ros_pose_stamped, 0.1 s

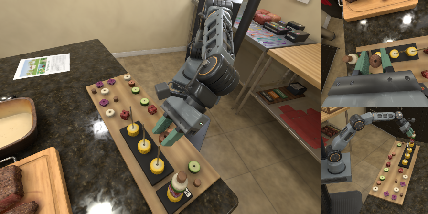R 711 79 221, 62 -35 -70, -49 -87 0, 31. Base. Camera 908 151 552, -62 -27 -74, -45 89 5
pose: {position: {x: 0.7109, y: 0.0793, z: 0.2212}, orientation: {x: 0.893, y: -0.233, z: 0.373, w: 0.098}}
gripper: {position: 0.0306}
base: {forward: 0.0000, left: 0.0000, turn_left: 0.000}

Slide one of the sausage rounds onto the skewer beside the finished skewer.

pose: {position: {x: 0.7220, y: 0.0718, z: 0.2201}, orientation: {x: 0.893, y: -0.232, z: 0.373, w: 0.098}}
gripper: {position: 0.0279}
